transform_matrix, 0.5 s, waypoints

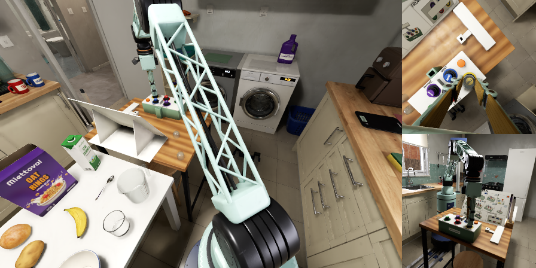R 976 -308 132, 0 0 -100, 91 -42 0, 39. Base. Camera 39 152 659, 52 -51 -69, -70 -71 0
matrix: 0.419 0.908 -0.001 0.976 0.908 -0.419 0.003 -0.308 0.003 -0.002 -1.000 0.132; gripper: 0.039
base: 0.000 0.000 0.000

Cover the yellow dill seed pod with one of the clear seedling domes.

matrix: 0.420 0.908 0.000 0.976 0.908 -0.420 0.003 -0.309 0.002 -0.001 -1.000 0.130; gripper: 0.035
